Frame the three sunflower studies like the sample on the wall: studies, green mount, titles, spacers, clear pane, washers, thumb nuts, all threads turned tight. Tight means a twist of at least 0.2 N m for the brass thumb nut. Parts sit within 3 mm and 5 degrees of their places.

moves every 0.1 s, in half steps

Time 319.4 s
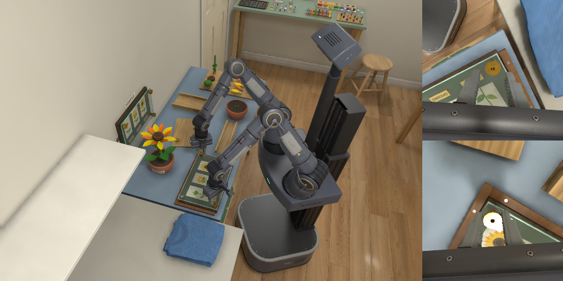C545 R496819537500600500598500521026e537704574 L513810455500600500422500438036e566699482

R502498500500606500500
R502498500500606500500e504492470
R502498500502600500500
R502498500500564500500
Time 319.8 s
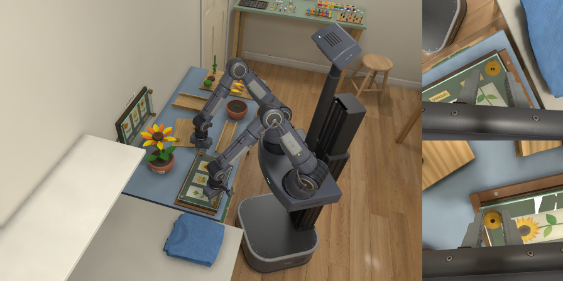C545 R496819537500600500586500448026e539701567 L513810455500600500422500438036e566699482

R500498500500526500500
hold
hold
R500498500500500500510 L502522500
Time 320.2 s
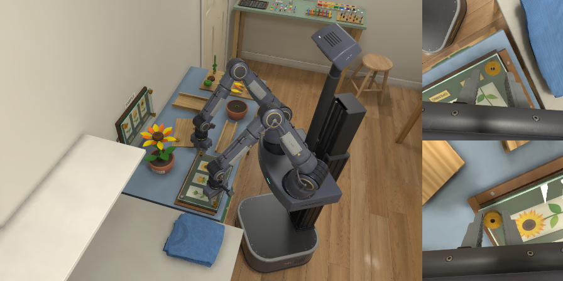C545 R496819537500600500579500439026e539701566 L513810455500600500422500438036e566699482

R502498500500500500509 L502544498
L502546498
L502534500
R502498498 L502518500
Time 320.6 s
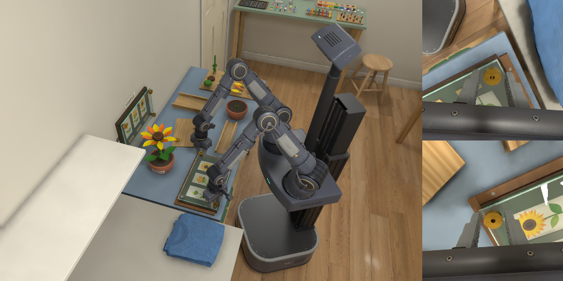C545 R496819537500600500579500438035e539701566 L513818455500600500422500438036e561703481

R502498498500492500500
R502500498500452500500
R502500500500410500500
R502498500500390500500
